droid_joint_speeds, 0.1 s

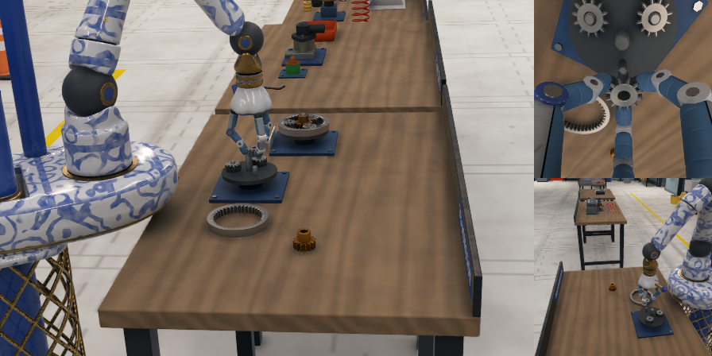R joints -37 22 -42 129 25 37 4, 406 -1 115, 0 0 -100, 89 -46 0, 27, tips 0 -20 147, 19 12 147, -19 12 145. Torso joints 593. Base. Camera -162 -1794 821, 29 88 -38, 94 -34 -6

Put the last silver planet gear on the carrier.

[0.00, 0.09, 0.03, 0.06, 0.17, -0.11, -0.13, 0.91, 0.000, 0.000, 0.000, 0.000, 0.000, 0.000, 0.000, 0.000, 0.000, 0.000, 0.000, 0.000, 0.00]
